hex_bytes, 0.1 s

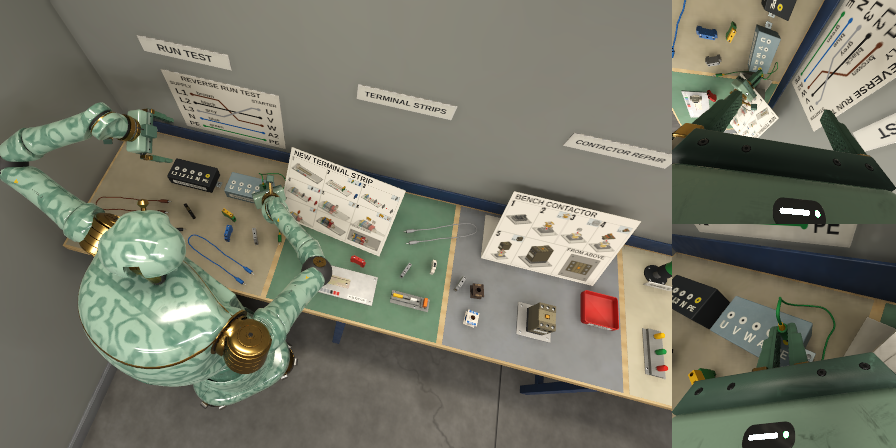R -222 1327 757, -31 57 76, 93 0 37, 12. L -462 989 716, 44 83 35, 0 -39 92, 110. Base. Camera 1415, 3 91 42, 100 -4 0

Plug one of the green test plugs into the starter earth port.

7EE800800800800800FED800800800800800800000800800800
